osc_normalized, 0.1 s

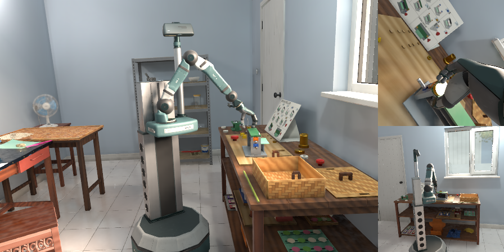R 302 489 161, 9 -2 -100, 35 94 1, 48, tips 9 10 124, 24 72 125, 7 73 125. Base. Camera 1685 -709 543, -86 46 -20, 48 87 -5

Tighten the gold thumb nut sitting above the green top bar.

[-0.005, 0.000, 0.001, -0.009, -0.094, 0.128, 0.20, 0.009, 0.010, 0.000, 0.000, 0.000, 0.000, 0.000, 0.000, 0.000, 0.000, 0.000, 0.000]
